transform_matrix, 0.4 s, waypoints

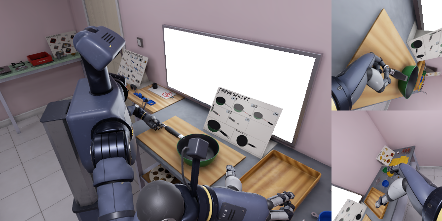R 371 -467 571, 64 67 -38, 68 -72 -12, 96, tips 15 -12 123, 21 106 124, 4 106 125, -13 107 122, -28 104 102. L 309 484 69, 48 -88 -1, -54 -31 78, 0, tips 18 -39 105, 20 -50 108, 6 -44 71, -10 -40 63, -21 -39 57. Camera 157 -747 949, 12 84 -53, 98 -19 -7
right matrix: 0.358 0.680 0.640 0.371 0.181 -0.723 0.667 -0.467 0.916 -0.123 -0.381 0.571; gripper: 0.096; thumb: 0.015 -0.012 0.123; index: 0.021 0.106 0.124; middle: 0.004 0.106 0.125; ring: -0.013 0.107 0.122; little: -0.028 0.104 0.102
left matrix: 0.688 -0.544 0.481 0.309 0.371 -0.307 -0.877 0.484 0.624 0.781 -0.009 0.069; gripper: 0.000; thumb: 0.018 -0.039 0.105; index: 0.020 -0.050 0.108; middle: 0.006 -0.044 0.071; ring: -0.010 -0.040 0.063; little: -0.021 -0.039 0.057

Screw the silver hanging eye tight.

right matrix: 0.357 0.679 0.641 0.371 0.180 -0.724 0.666 -0.467 0.916 -0.123 -0.381 0.570
left matrix: 0.212 -0.871 0.443 0.308 -0.319 -0.490 -0.811 0.486 0.924 0.031 -0.382 0.059; thumb: 0.019 -0.046 0.102; index: 0.021 -0.043 0.104; middle: 0.006 -0.044 0.066; ring: -0.010 -0.040 0.058; little: -0.021 -0.040 0.054
